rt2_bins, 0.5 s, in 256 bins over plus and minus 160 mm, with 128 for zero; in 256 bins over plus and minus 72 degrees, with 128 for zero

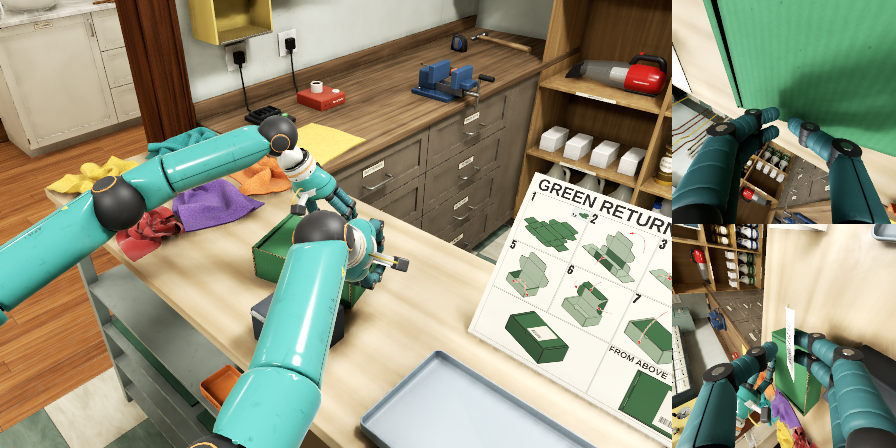R 745 53 1032, 61 47 -64, -51 -39 -77, 13, tips 0 -15 145, 12 15 147, -12 15 147. L 793 264 957, 46 -13 -88, -50 78 -37, 8, tips 0 13 145, 12 -13 146, -12 -12 147. Base. Camera 377 -540 1555, 37 75 -55, 89 -46 -2

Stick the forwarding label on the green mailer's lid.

0 128 129 129 128 128 128 228 128 128 128 128 128 128 128 128 128 128 128 128 128 128 128 207 128 129 128 128 128 128 128 128 128 128 128 128
